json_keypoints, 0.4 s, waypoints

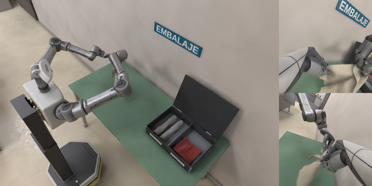R 682 -9 416, -1 0 -100, 44 90 0, 0, tips 18 47 134, 26 56 136, 7 48 134, -11 51 131. L 735 86 353, -7 -81 -58, -100 7 1, 0, tips 18 -45 135, 24 -56 136, 7 -53 136, -11 -51 132. Base. Camera -143 -1110 1603, 47 47 -75, 72 -69 2
{"right": {"points": [683.0, -8.6, 536.3, 677.7, -17.7, 416.4, 686.6, 0.3, 416.3], "thumb": [18.0, 46.7, 133.6], "index": [25.8, 55.8, 136.3], "middle": [6.7, 48.3, 133.8], "ring": [-11.4, 51.0, 131.4]}, "left": {"points": [743.0, 183.9, 423.1, 724.9, 87.2, 353.6, 744.9, 85.7, 353.4], "thumb": [17.6, -45.2, 135.3], "index": [24.1, -55.8, 136.2], "middle": [6.8, -52.7, 136.1], "ring": [-11.4, -51.0, 131.7]}, "base": [0.0, 0.0, 0.000]}

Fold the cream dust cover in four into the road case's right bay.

{"right": {"points": [684.8, 5.3, 537.4, 679.9, -3.6, 417.5, 689.3, 14.0, 417.4], "thumb": [20.9, 71.5, 121.1], "index": [20.4, 36.9, 127.8], "middle": [5.4, 42.8, 130.6], "ring": [-11.4, 51.9, 131.4]}, "left": {"points": [739.2, 193.1, 473.6, 728.0, 115.3, 382.4, 748.3, 115.0, 382.3], "thumb": [21.2, -76.8, 120.4], "index": [21.0, -37.7, 128.2], "middle": [5.5, -42.1, 130.4], "ring": [-11.4, -51.5, 131.7]}, "base": [0.0, 0.1, 0.000]}
